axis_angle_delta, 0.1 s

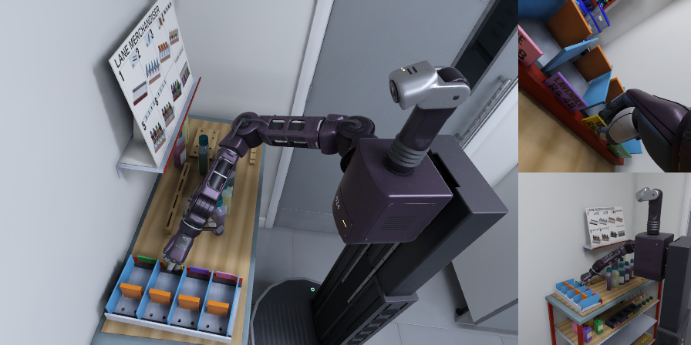R 546 -15 61, 35 1 -94, 34 93 14, 1, tips 12 31 104, 21 44 105, 5 46 105, -8 36 47, -18 35 43. Base. Camera 448 432 954, -15 -66 -73, -99 10 12

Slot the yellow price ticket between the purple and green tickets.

position: 0.0 0.0 0.0; gripper: 0.9; thumb: 0.0 -0.5 0.0; index: 0.0 0.5 0.0; middle: 0.0 0.5 0.0; ring: 0.0 0.0 0.0; little: 0.0 0.0 0.0
base: 0.0 0.0 0.0
